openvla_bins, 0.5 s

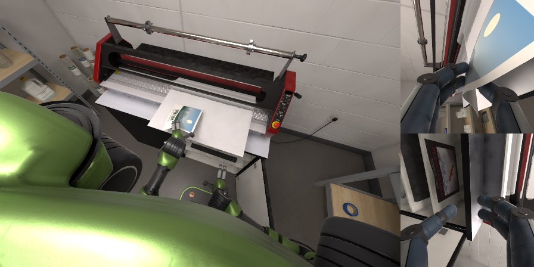R 121 210 768, 22 -57 79, 10 -79 -60, 30, tips 0 -24 145, 12 23 147, -12 23 147. L -130 -54 751, -16 -71 68, 14 67 73, 0, tips 0 6 147, 12 -6 148, -12 -7 148. Camera 1738, 0 -47 -88

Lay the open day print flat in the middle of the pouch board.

128 128 128 128 128 128 60 128 128 128 128 128 128 128 128 128 169 190 148 118 126 152 0 128 128 128 128 128 128 128 128 128
